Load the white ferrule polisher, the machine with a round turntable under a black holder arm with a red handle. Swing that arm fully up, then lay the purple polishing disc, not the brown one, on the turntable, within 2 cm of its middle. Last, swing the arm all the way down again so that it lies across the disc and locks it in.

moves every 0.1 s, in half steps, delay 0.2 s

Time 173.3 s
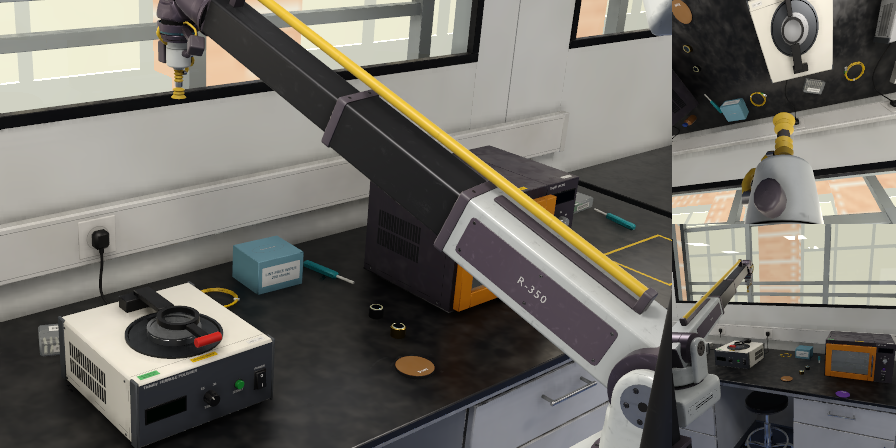C522 R439613652500600500423500437040e457574637

hold
R502510495501504502500
R506526485502508506500
R512550473504516511500
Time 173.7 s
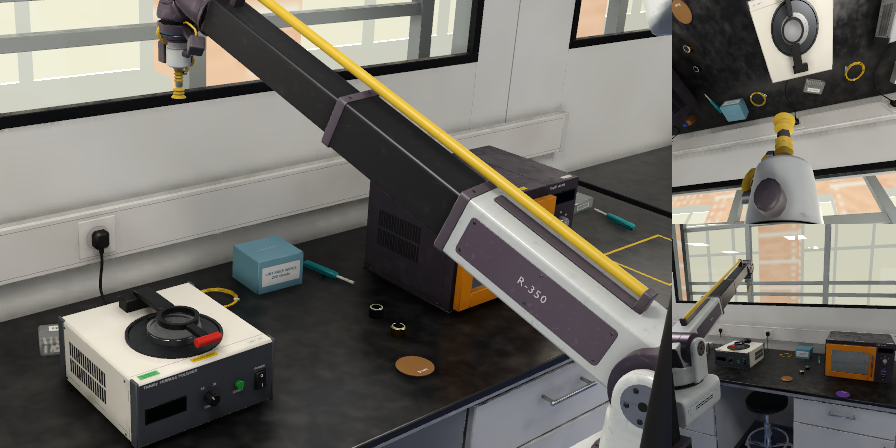C522 R439613652500600500423500437040e457574637

R519570462506524517500
R523584456507530519500
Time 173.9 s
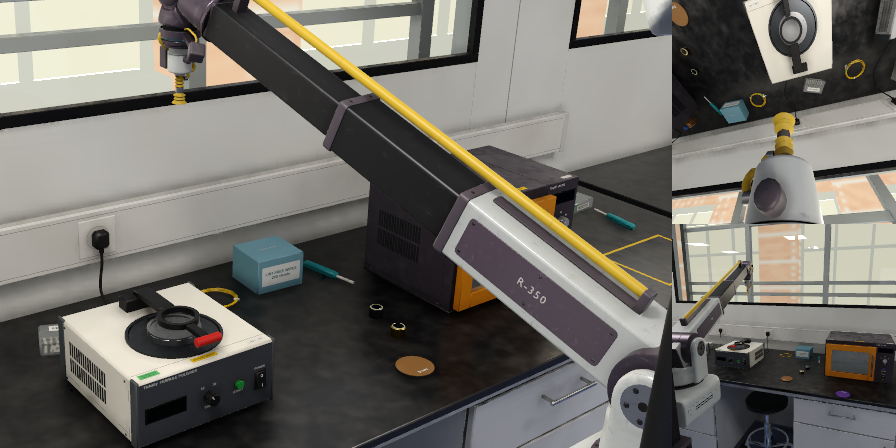C522 R440616650498600501420499439040e458576635

R525590451507532521500
R525594449508534523500
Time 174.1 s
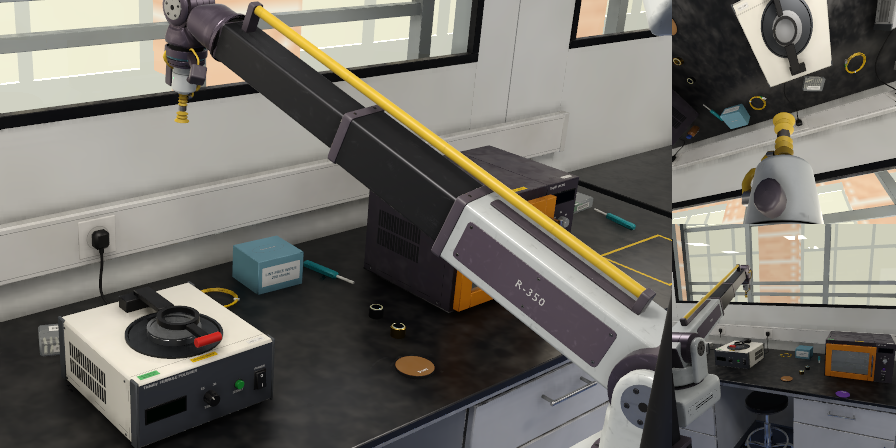C522 R442624646492600504415495447040e462583631

R525596449508534523500
R525594451508532523500
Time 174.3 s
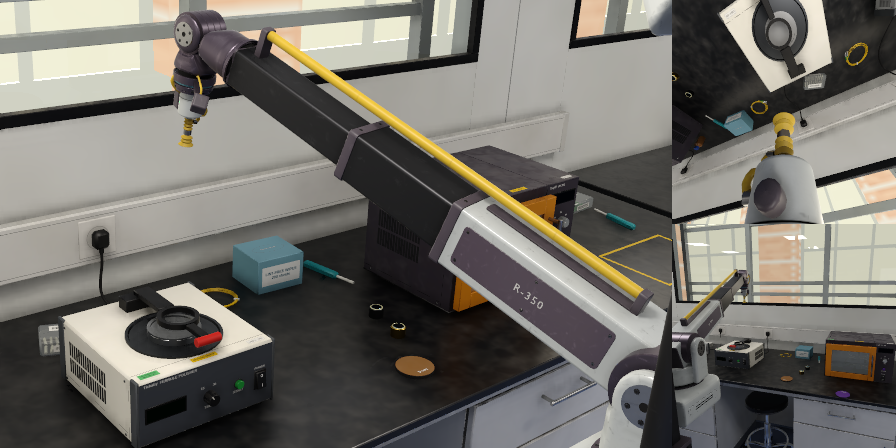C522 R444633641485599507411490456040e468591624

R523596452508532523500
R525594449506532523500
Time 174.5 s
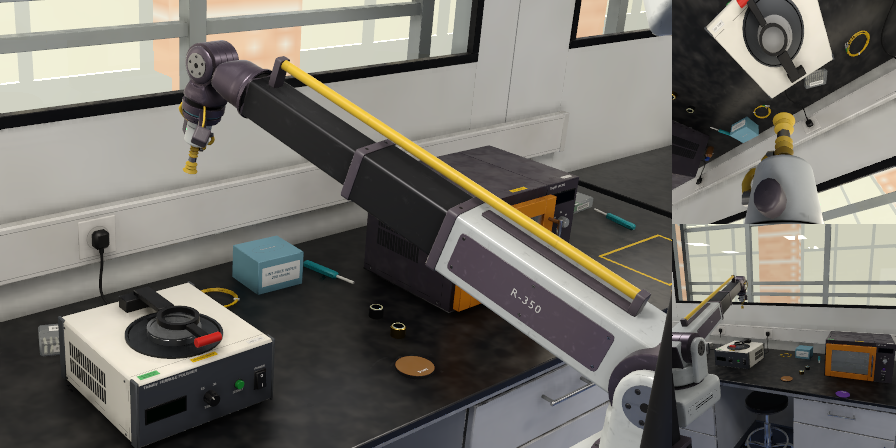C522 R447643636479597512407484467040e474601617

R525594449505534521500
R525596451507534521500
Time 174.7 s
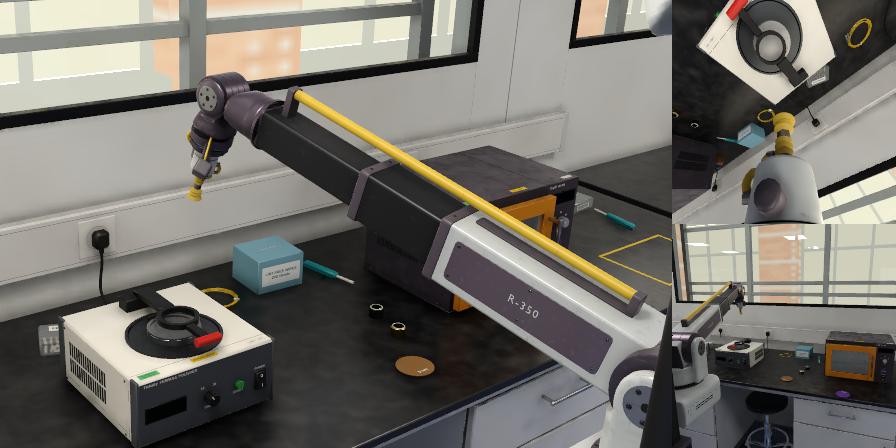C522 R449652631473595518405477477040e480610610

R523594452508532523500
R525594449508532523500
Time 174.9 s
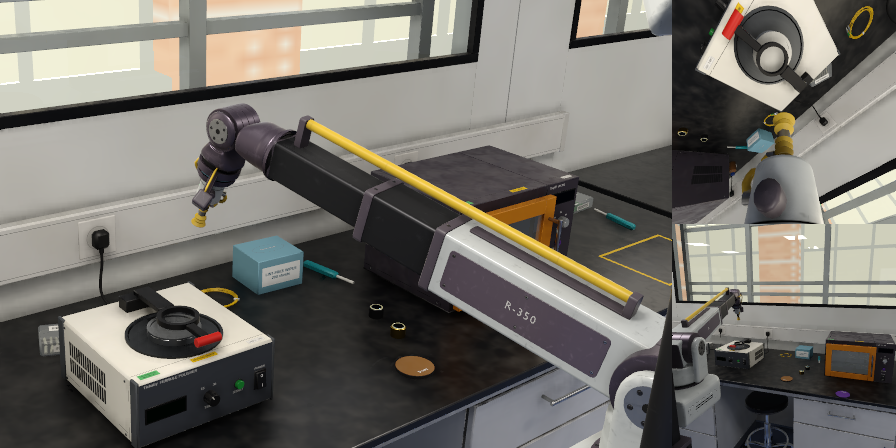C522 R452664625468591525405469490040e487625598

R525594449508534523500
R525596449507534521500
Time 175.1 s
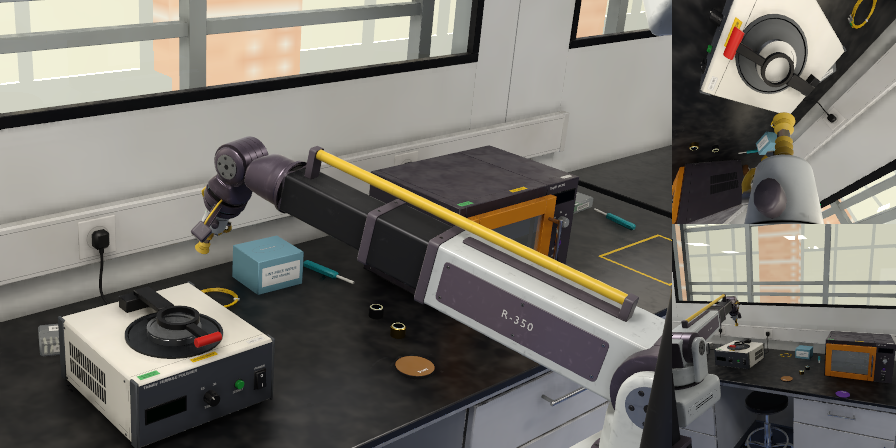C522 R454674620463588531408462499040e492635591

R525596449508532523500
R523590452507530521500
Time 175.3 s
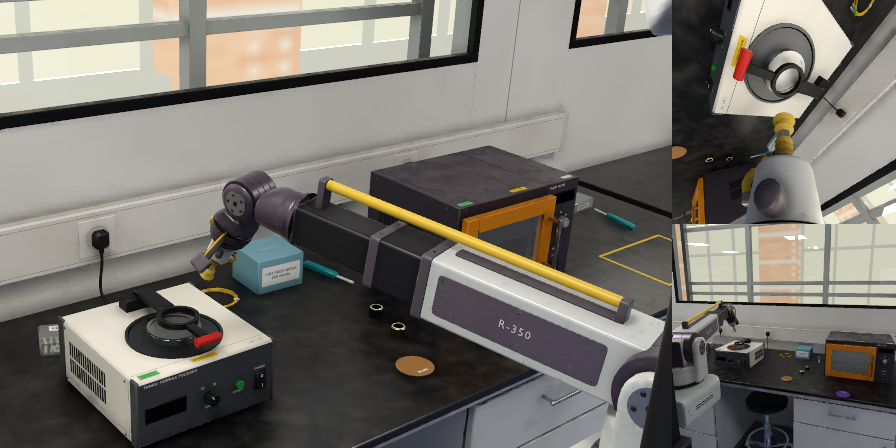C522 R456681616462585536410457507040e494639587

R523588452507530519500
R519572462505522513500
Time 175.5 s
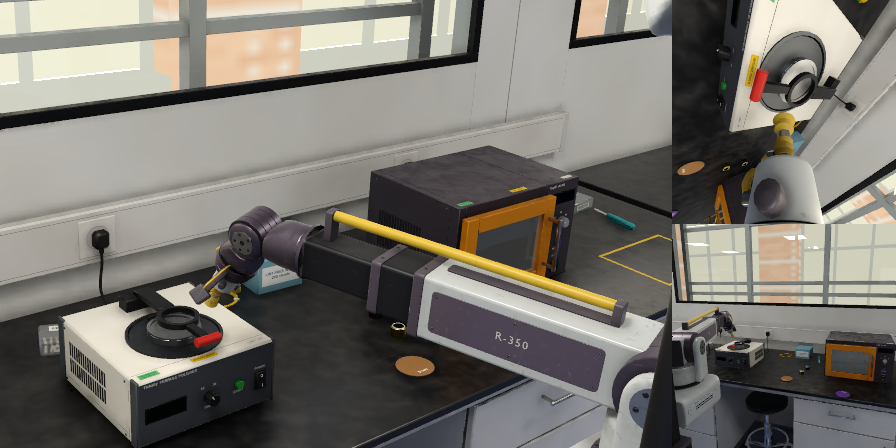C522 R458690611460581543415450515040e498649579

R515556471
R509532484
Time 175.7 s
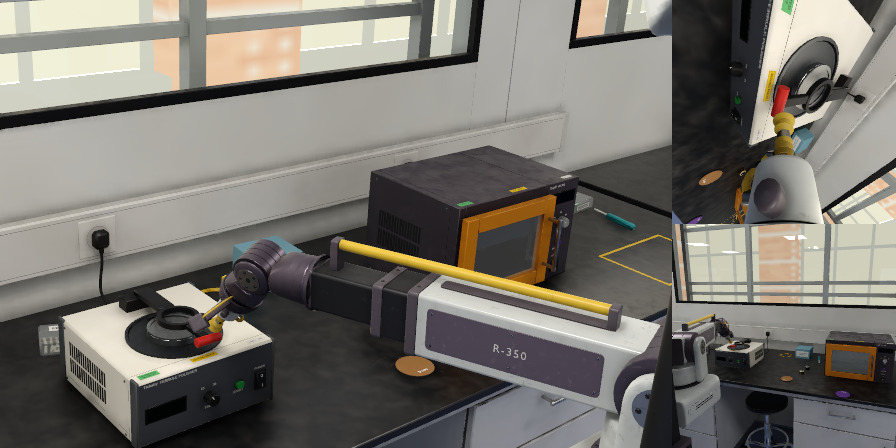C522 R461701606459577549421443523040e502662569

hold
hold
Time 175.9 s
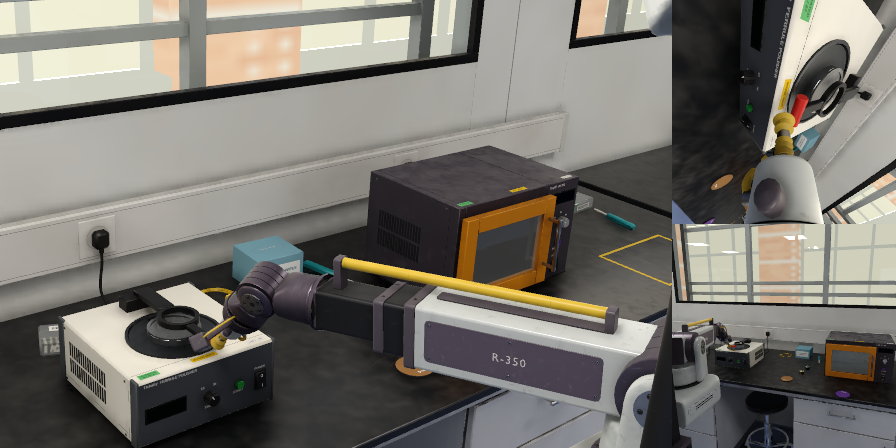C522 R462704604459576550422443524040e503664568

R500500500
hold
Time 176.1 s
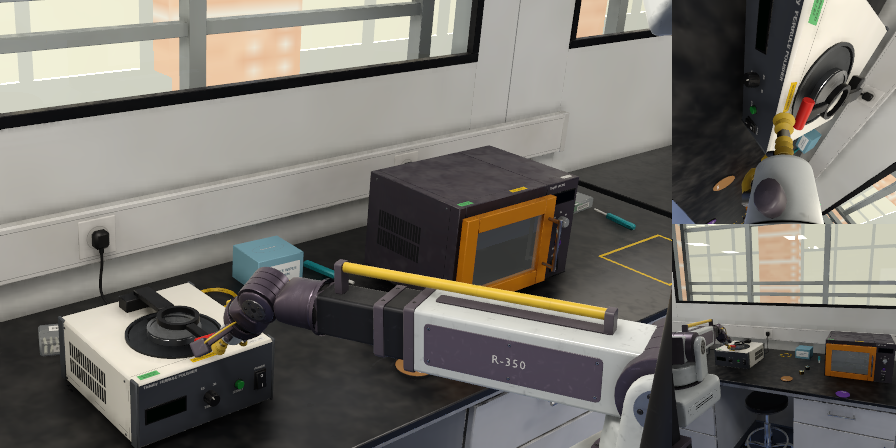C522 R462705603459577550421443524040e504665567

R499504503
R494514515
R488526525500498500500
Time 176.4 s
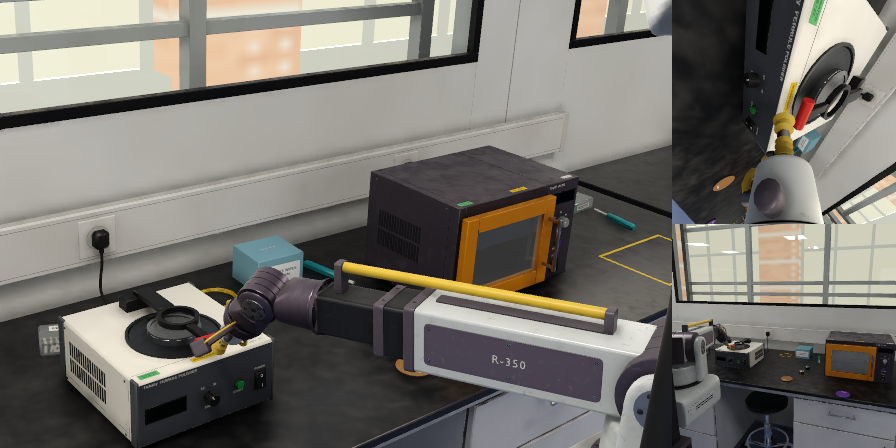C522 R462705603459577550421443524040e504665567

R485532529
R484524522
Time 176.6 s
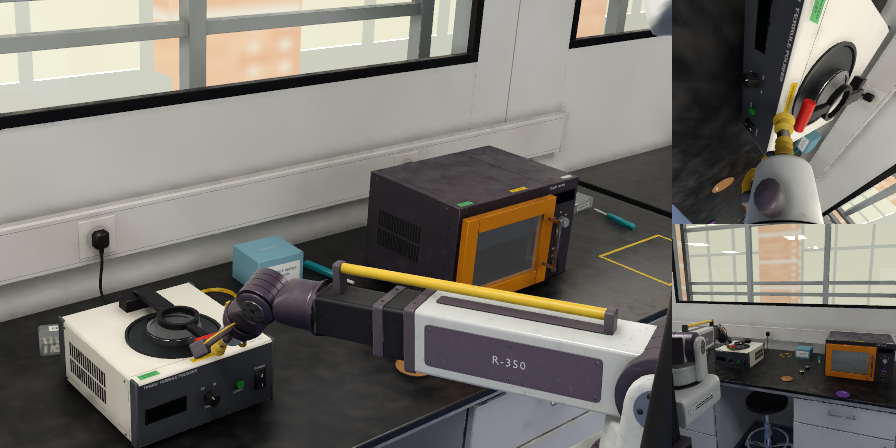C522 R461707606459577550421443523040e502668570

R488500515
R493474509
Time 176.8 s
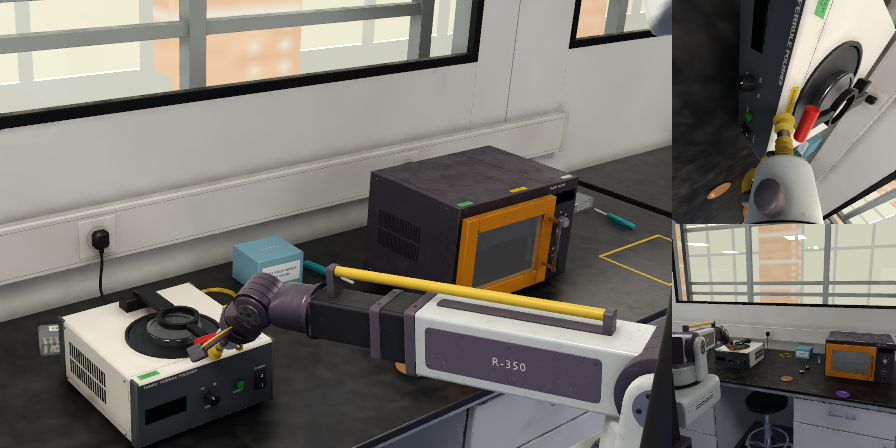C522 R459710608459577549421443523040e501670572

R494444508497500499500
R491418511494500496500
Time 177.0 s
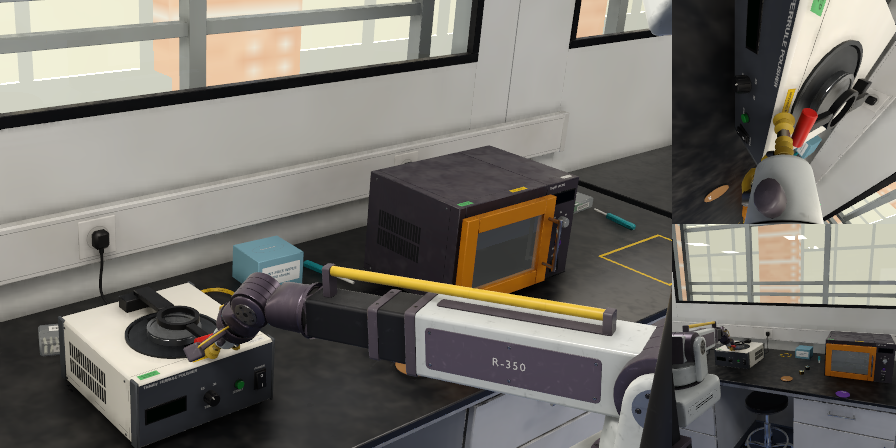C522 R459709609459577549421443523040e500670573

R485402518489500491500
R477392525485500486500
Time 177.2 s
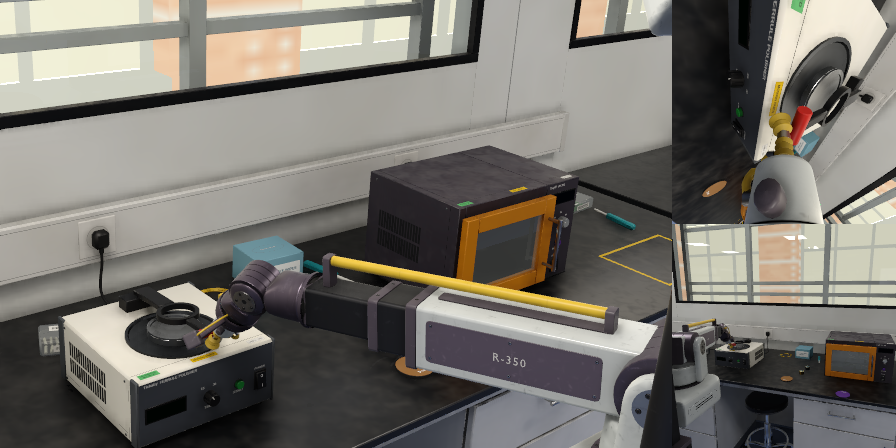C522 R458703610459577548421444524040e500666573

R468392536482500485500
R462394543481500483500
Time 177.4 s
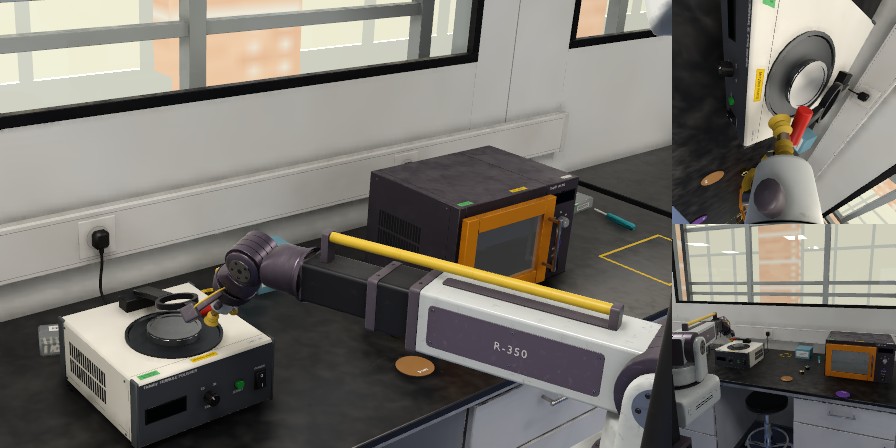C522 R457693611462581545419447526040e498657576

R458400550481500483500
R452408557481500483500
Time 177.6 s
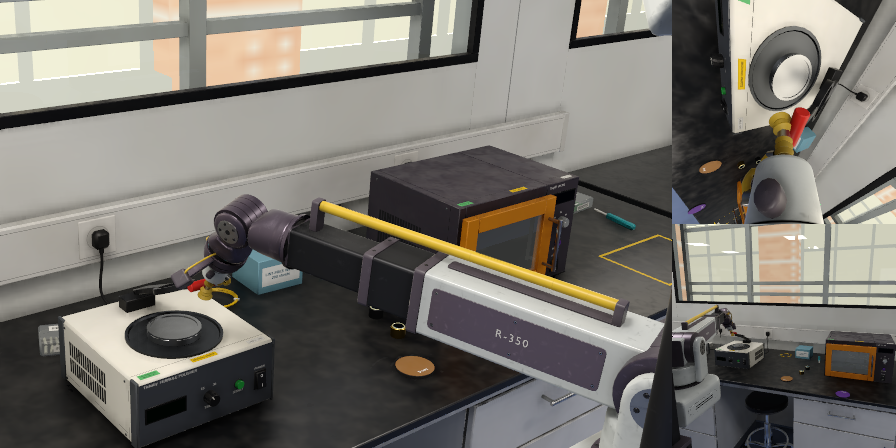C522 R454683615467585540416454529040e493646581

R444416566480500484500
R438424572480500486500
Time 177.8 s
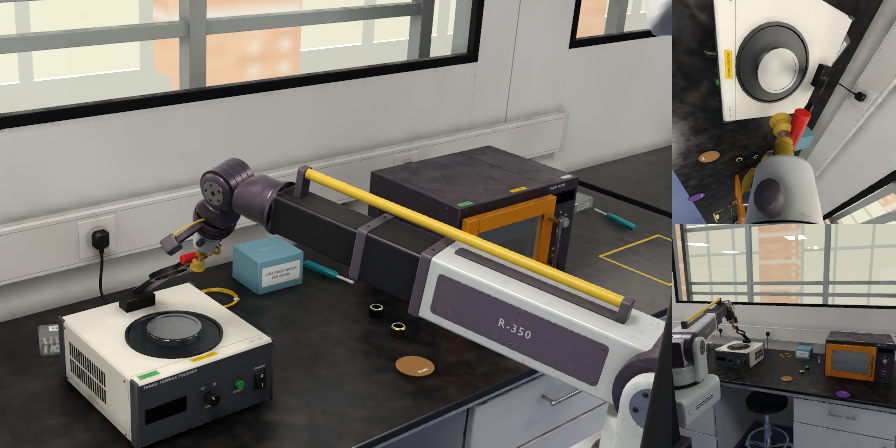C522 R450673620472590534414460532040e486636588

R434434578482500485500
R431446581481500483500
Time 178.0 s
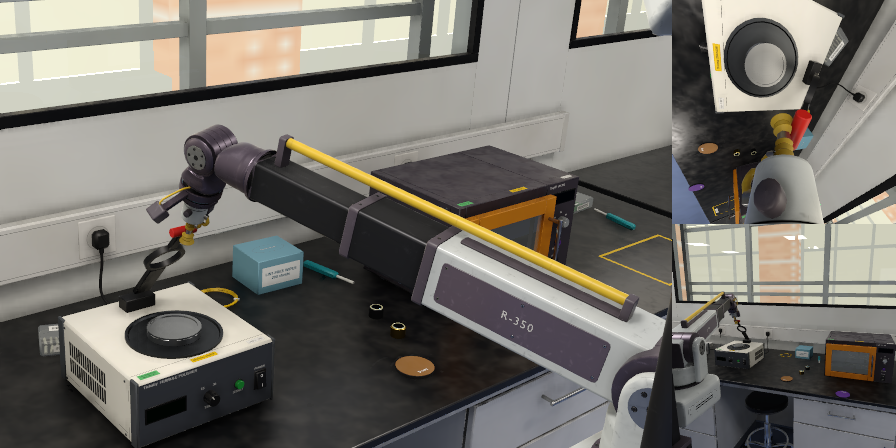C522 R443663628477594527412469535040e474623602

R428456584481500483500
R428468584481500483500
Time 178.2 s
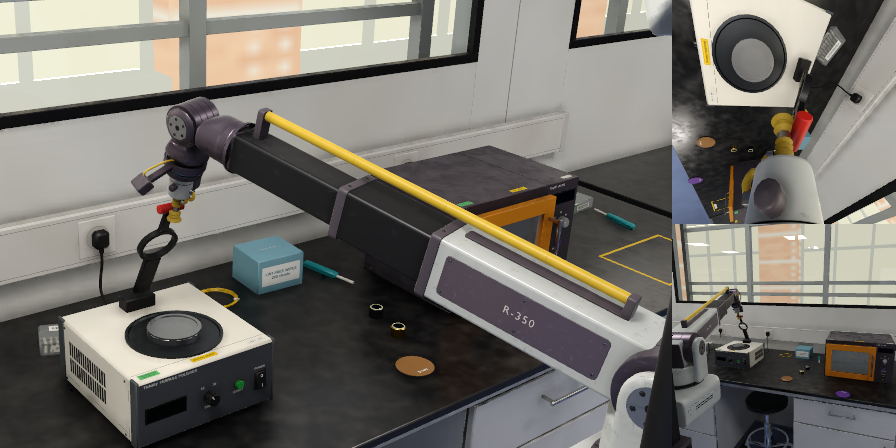C522 R436657636483596521410476537040e464616612

R434482578482500485500
R443492566485500488500
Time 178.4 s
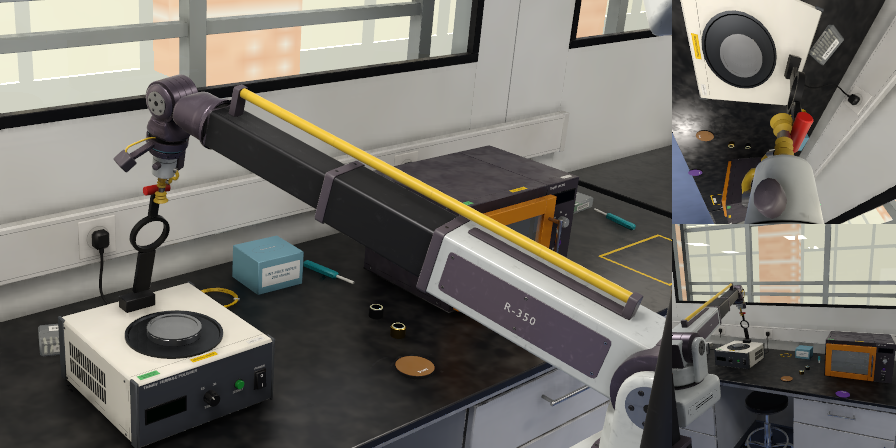C522 R431655642487598516409482538040e459614617

R459498546491500493500
R474500530
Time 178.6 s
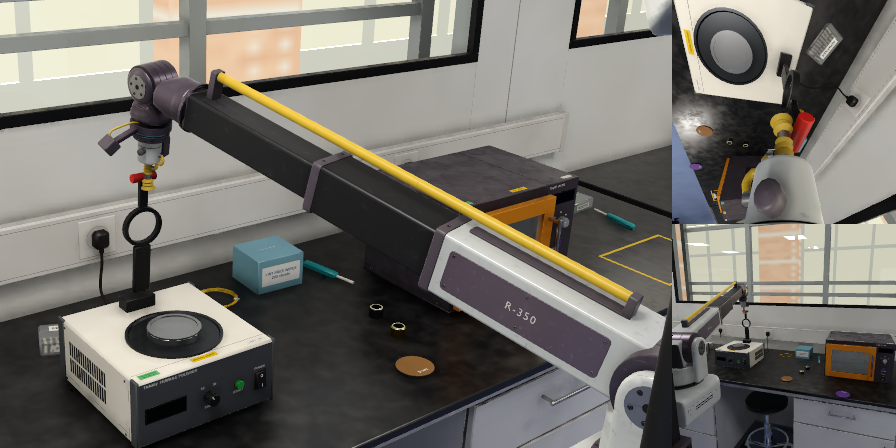C522 R425653650492599510408489539040e450611628

R490500514497500499500
hold
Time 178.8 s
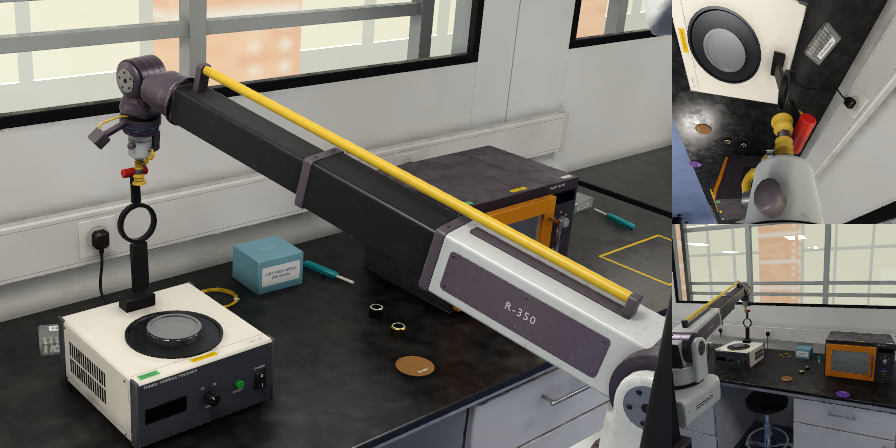C522 R421653654494600507408492539040e444610635

R499500503500500500500
hold
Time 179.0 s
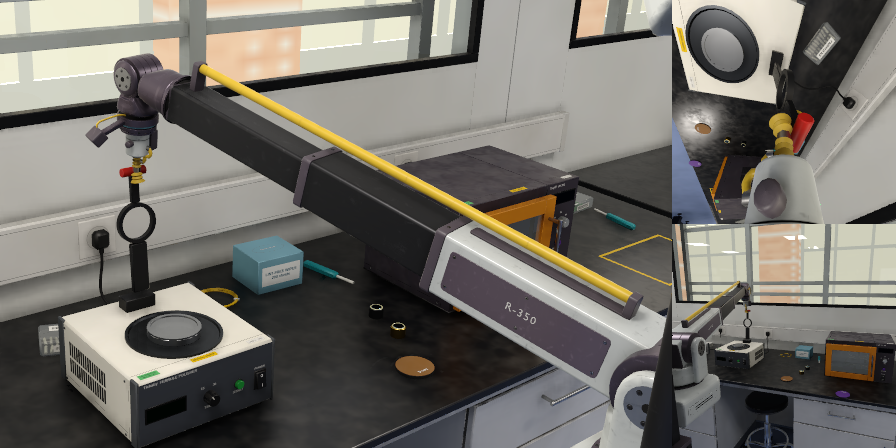C522 R420653655494600506408492539040e442610637

hold
R511502494
R526504485
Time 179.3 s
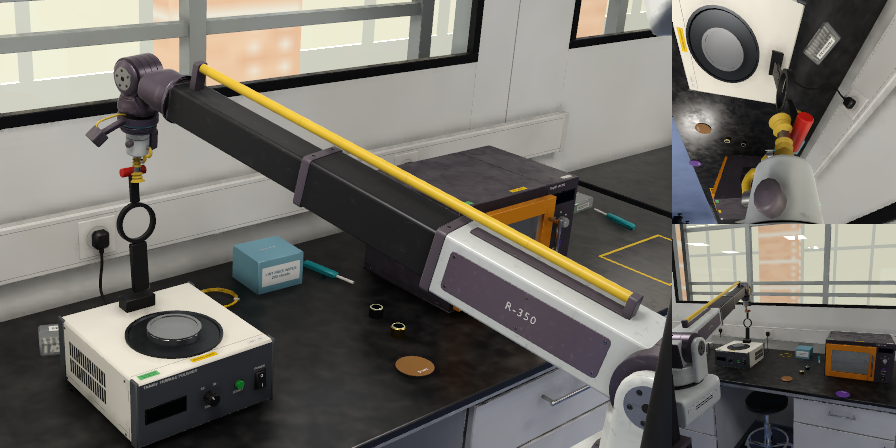C522 R420653655495600507408492539040e442610637

R556508472500494500500
R583510465500488500500
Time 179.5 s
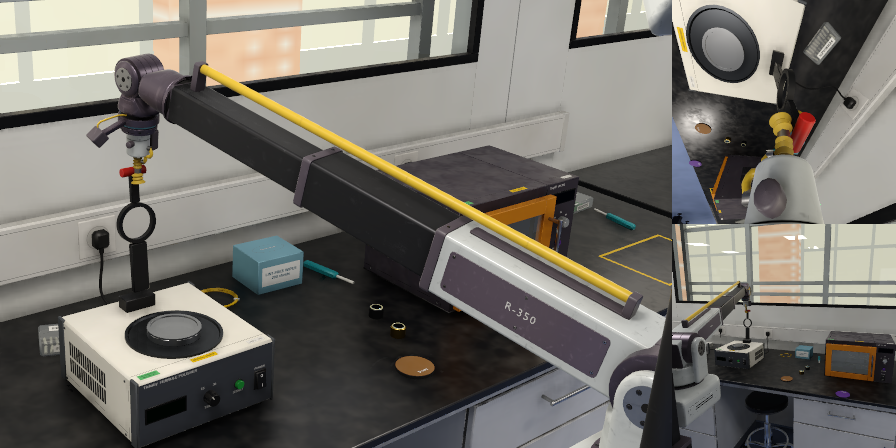C522 R422653654494600507408492539040e444610636

R604516470499482498500
R614518482499480498500
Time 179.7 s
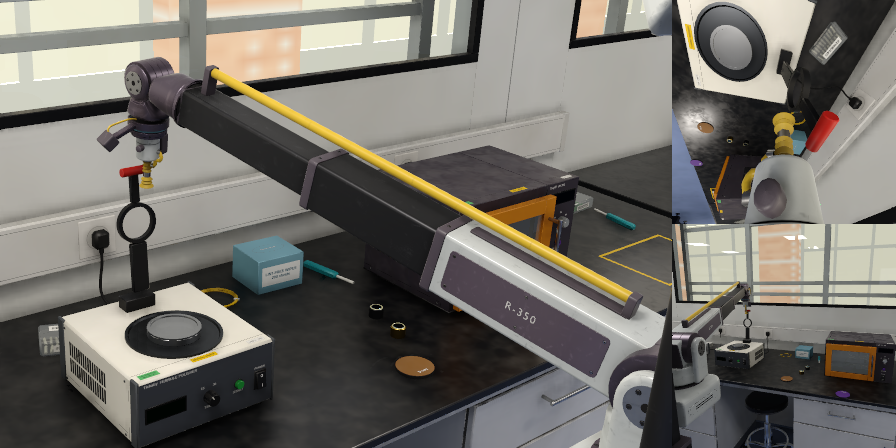C522 R430654651494600506407492535040e452611633

R614522501499478498500
R615524515499478498500
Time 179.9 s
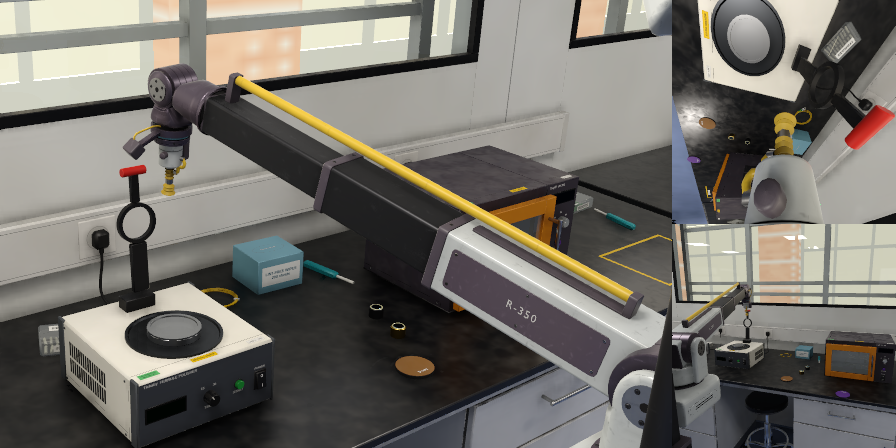C522 R441656648494600506405493529040e462613630

R613526527499478498500
R614526530499478498500
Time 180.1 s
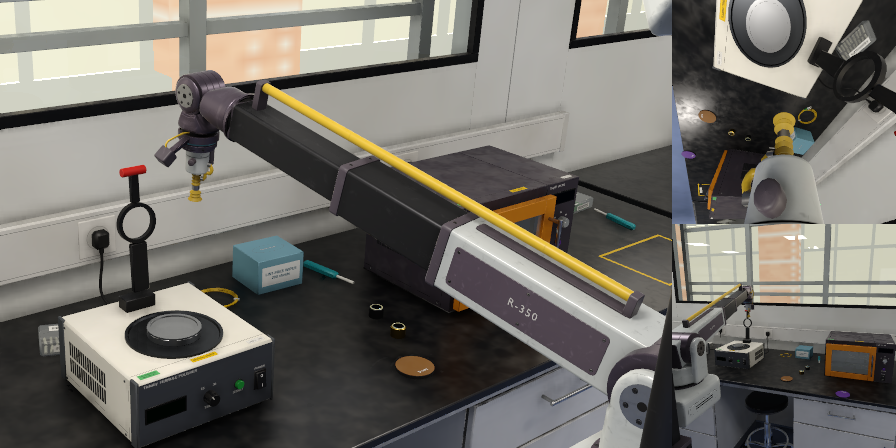C522 R449658649494600505403493523040e468614630

R614526530499480498500
R614526528501480497500
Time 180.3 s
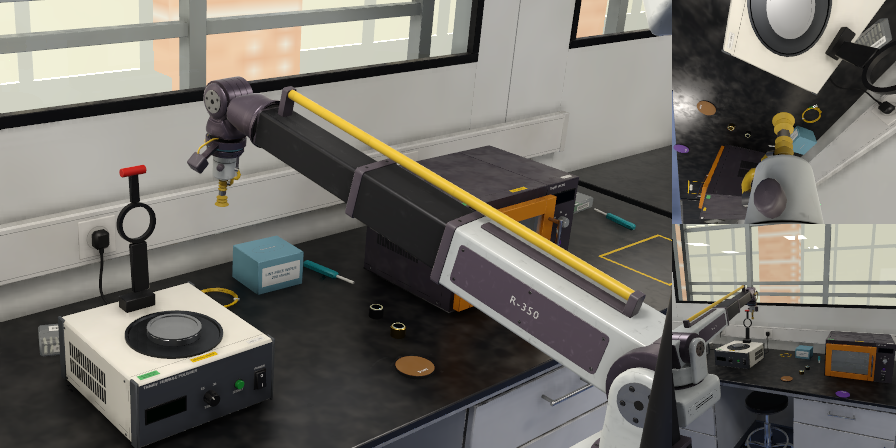C522 R464661653494600505401494514040e484618633

R614526530501478497500
R612524531499478498500
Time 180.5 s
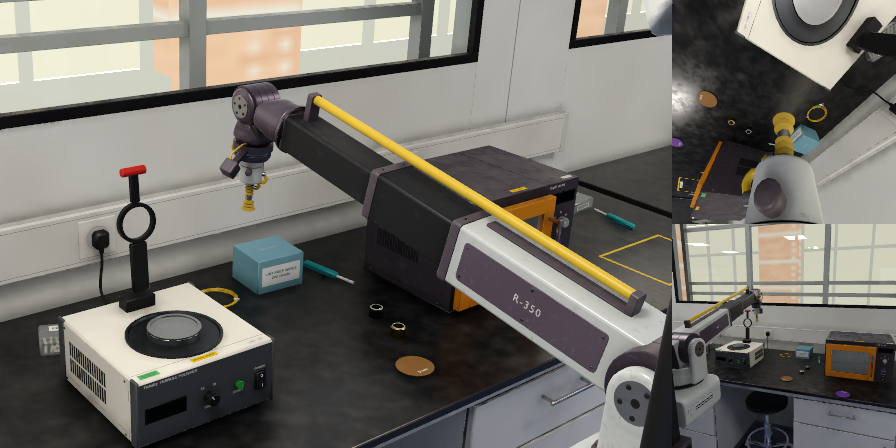C522 R475664655495600504400494507040e494620635

R612526531499480498500
R612526531499480498500
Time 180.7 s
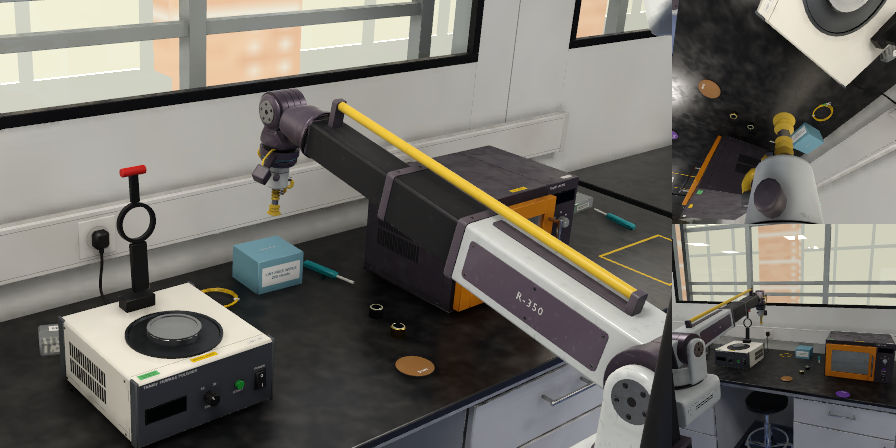C522 R486666658495600504400495499040e504623637

R614526530501478497500
R614526530499478498500
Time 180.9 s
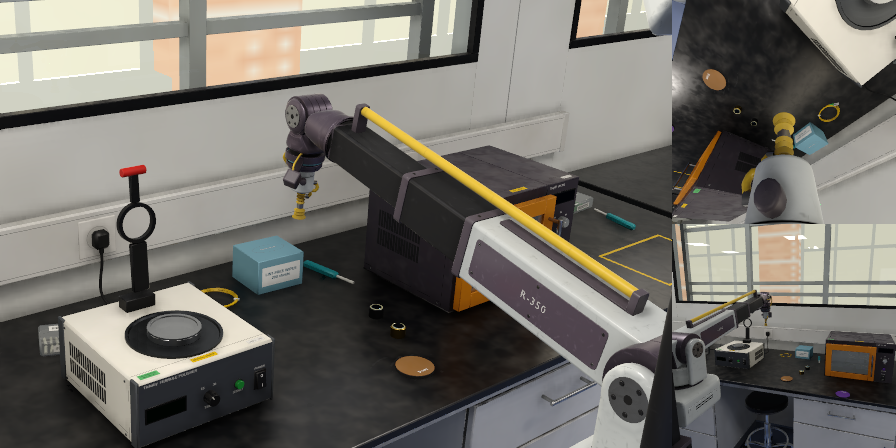C522 R495668661495600503400495495040e509624639

R614526530499480498500
R612524531499480498500
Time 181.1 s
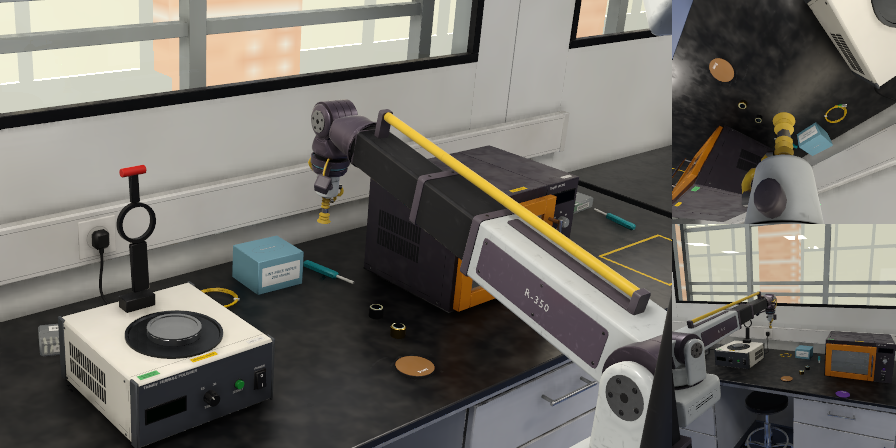C522 R506671664495600503401496487040e519626641

R612526531501478497500
R612526529501478497500
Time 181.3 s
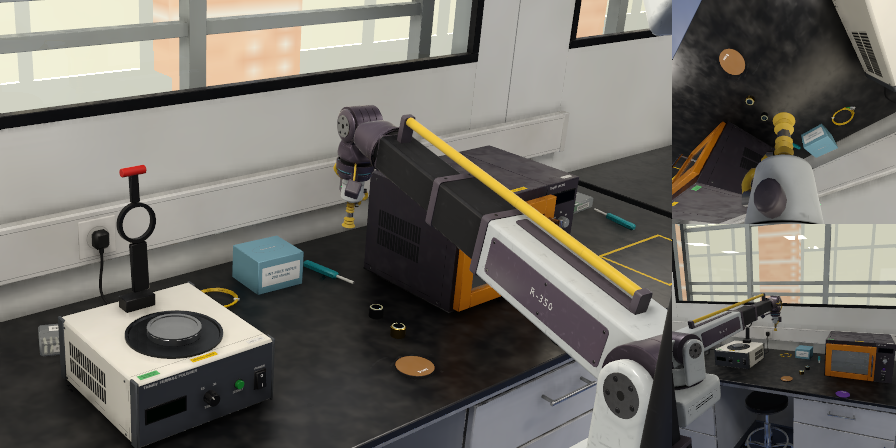C522 R517673667495600502402496480040e529629643

R612526529499480498500
R612524531499480498500
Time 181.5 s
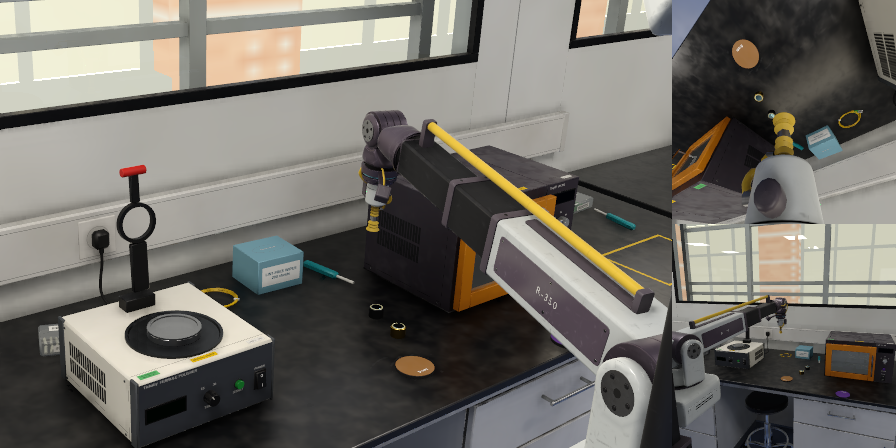C522 R529676670496600502404497472040e539631646

R612524531499480498500
R614526530501478497500
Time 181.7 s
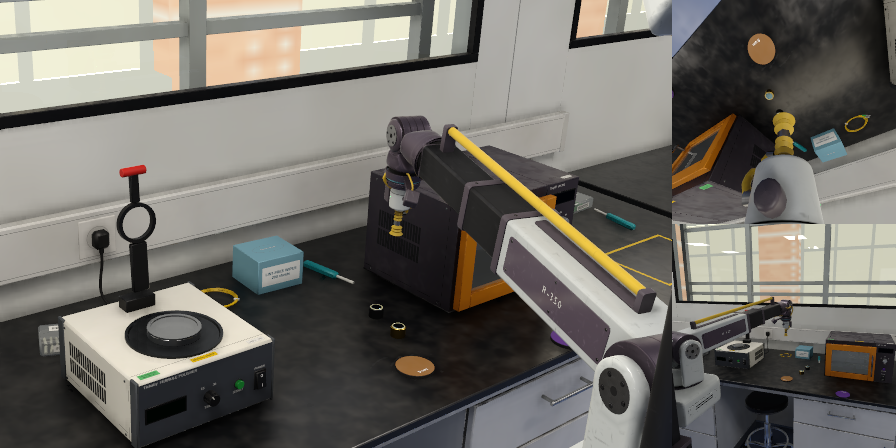C522 R540678672496600502406497466040e549633648

R614526530501478497500
R614526530501478497500
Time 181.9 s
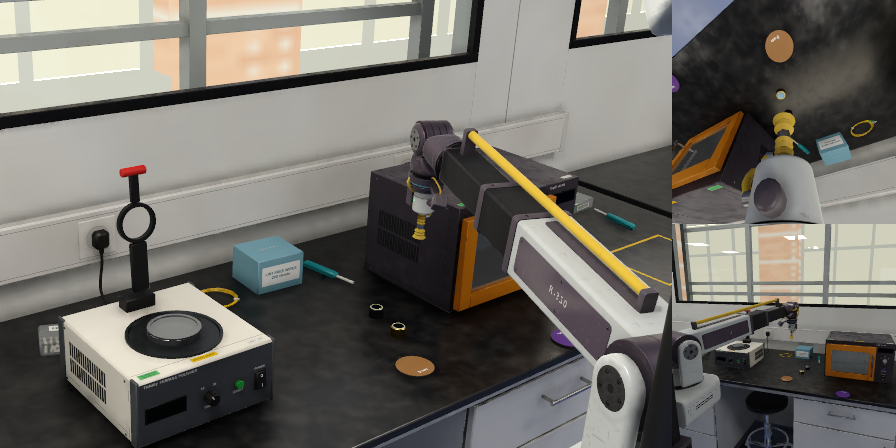C522 R551681675496600501409497459040e558635651

R612526531499480498500
R612526531499480498500
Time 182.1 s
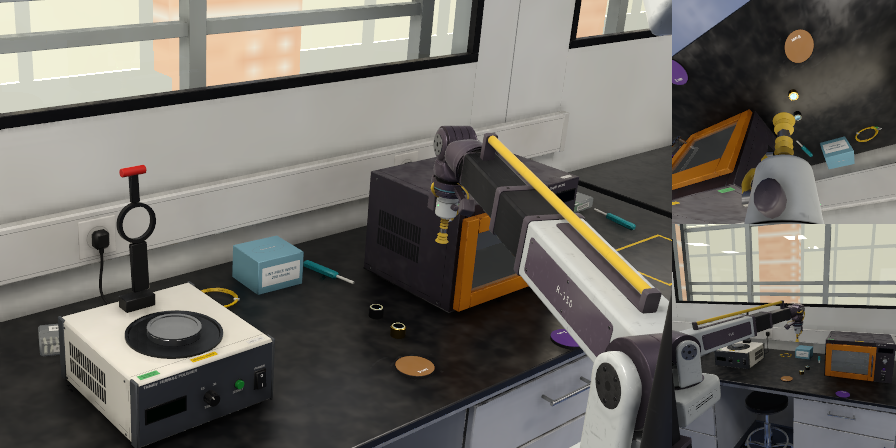C522 R563684678497600501412498452040e568638653

R612526531499480498500
R614526530501478497500
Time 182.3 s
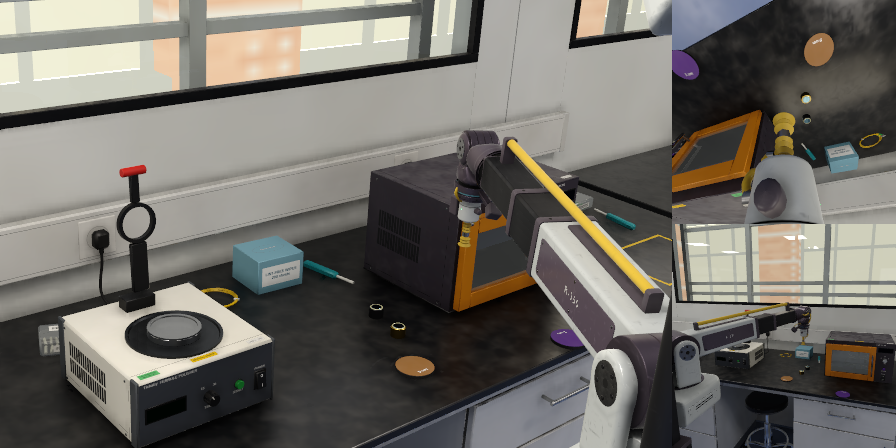C522 R574686681497600501416498446040e578640656

R612524531501478497500
R612526531499478496500
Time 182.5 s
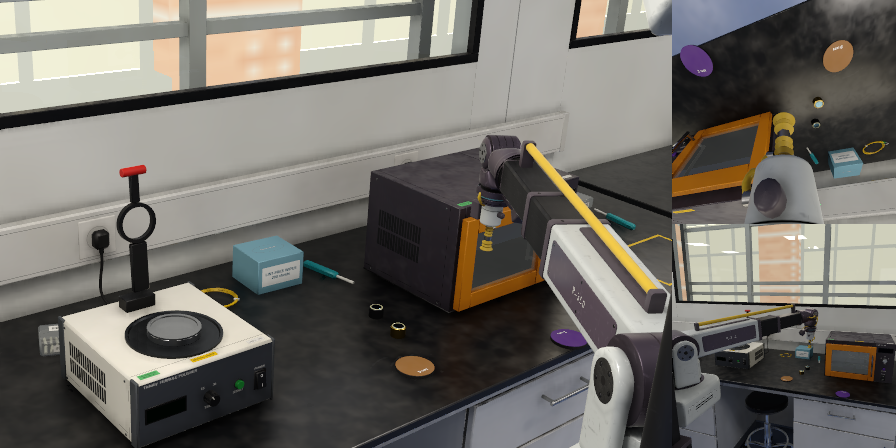C522 R585689684497600501420498440040e587642659

R612532531499480496500
R608540530499480498500
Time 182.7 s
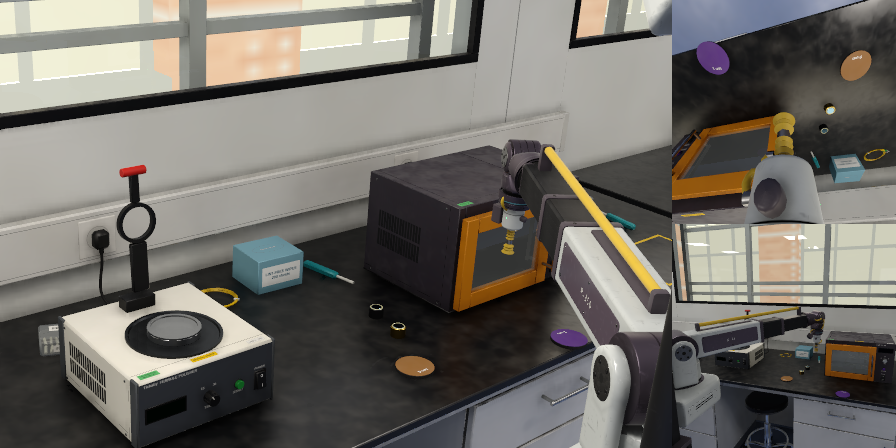C522 R596691687498600501425499434040e597644661

R602550530501480497500
R593562531501480497500
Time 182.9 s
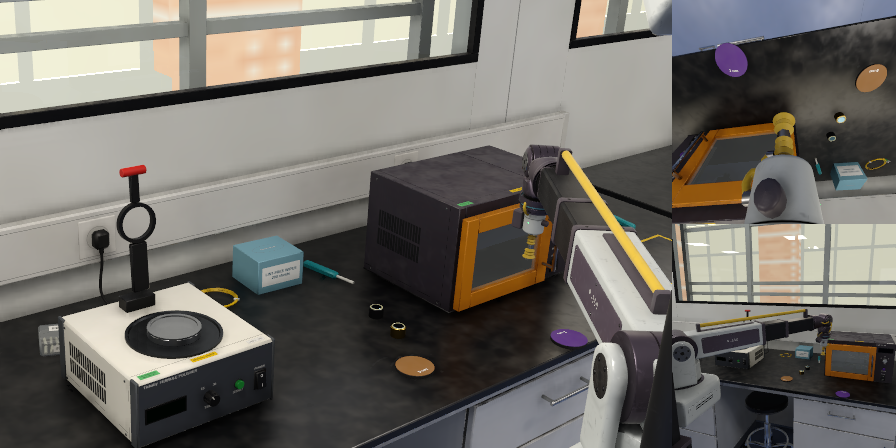C522 R608695690499600500430499429040e606647665

R583578531499482498500
R569588529499488498500
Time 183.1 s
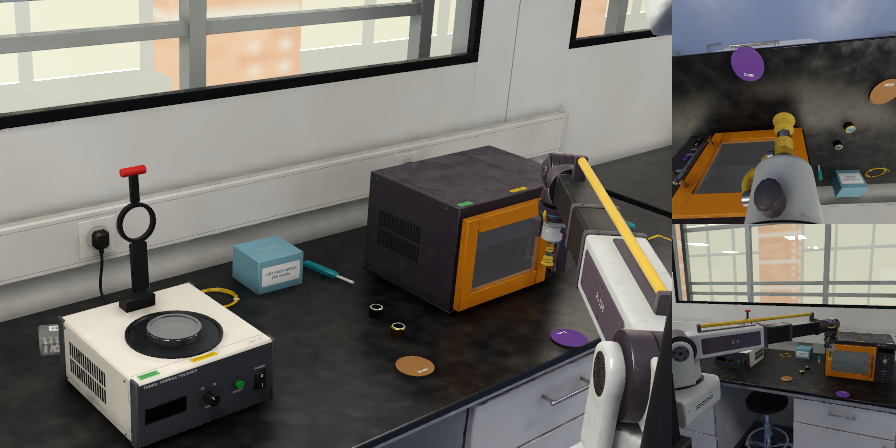C522 R618700693499600500435500424040e615651668

R553598526
R540600524
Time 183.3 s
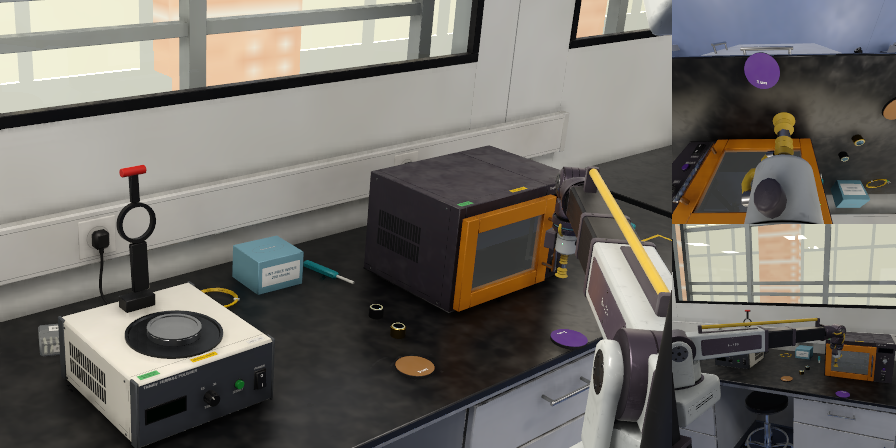C522 R627710697500600500440500420040e625661672

R526586519
R515566514
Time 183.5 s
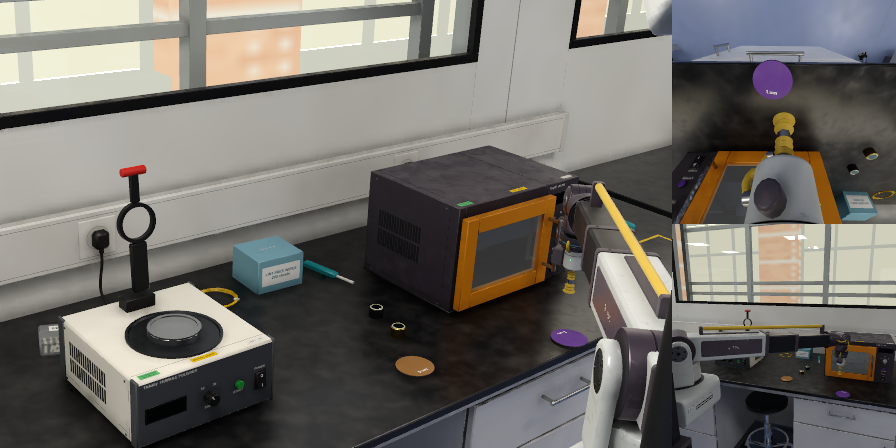C522 R631721699500600500441500419040e629670675

R508538506
R503516503
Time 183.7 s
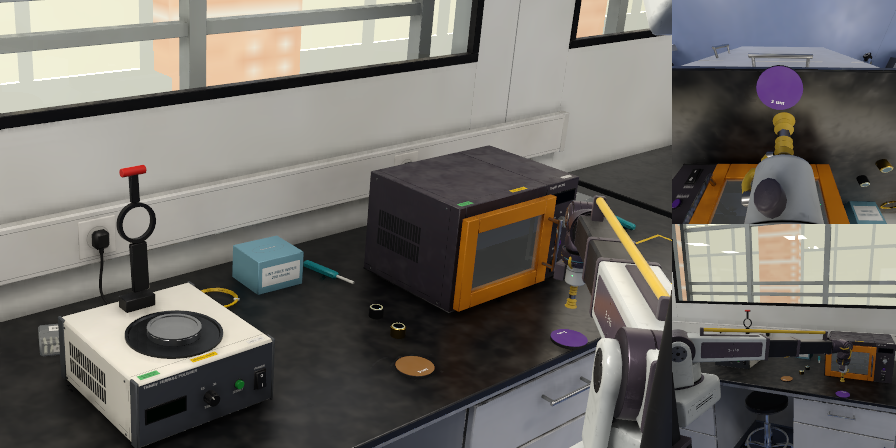C522 R633727701500600500441500420040e630674676

hold
hold
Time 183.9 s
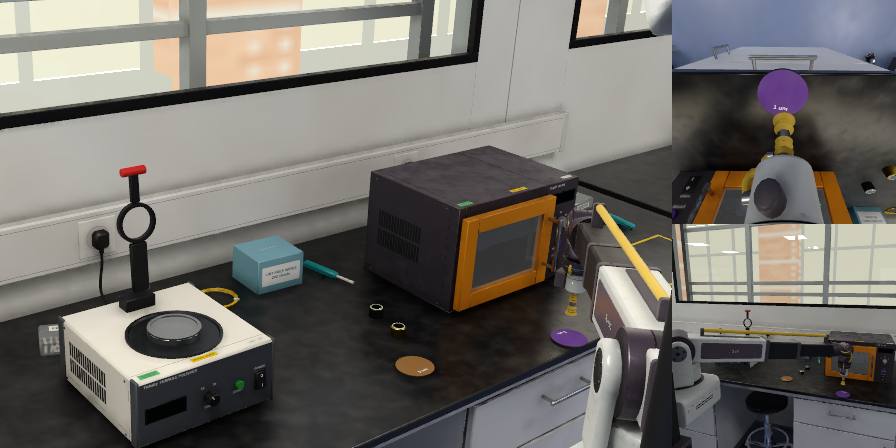C522 R634730701500600500441500420040e630678677

hold
R501514497500500500460
R503530497
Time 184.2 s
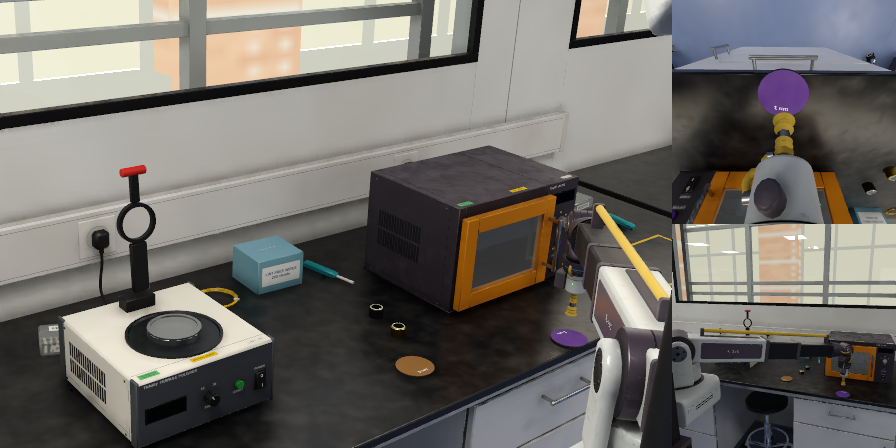C522 R634730701500600500441500420040e630678677

R505546496
R504550499
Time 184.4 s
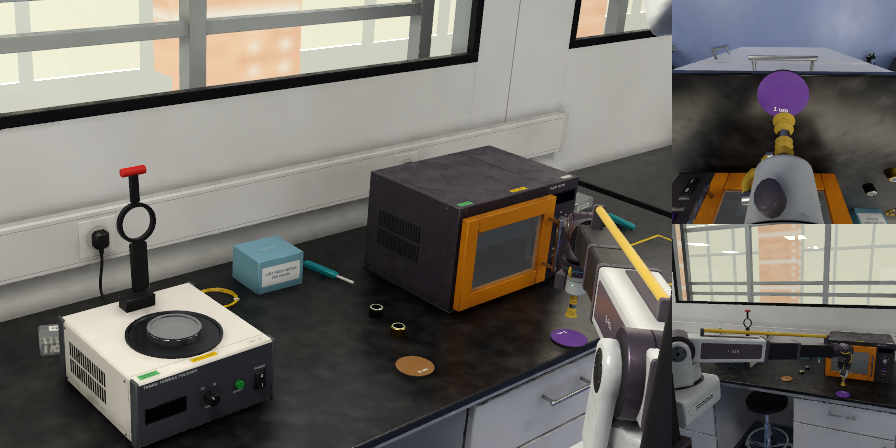C522 R634732701500600500441500420040e630679677

R501546497
R502534499
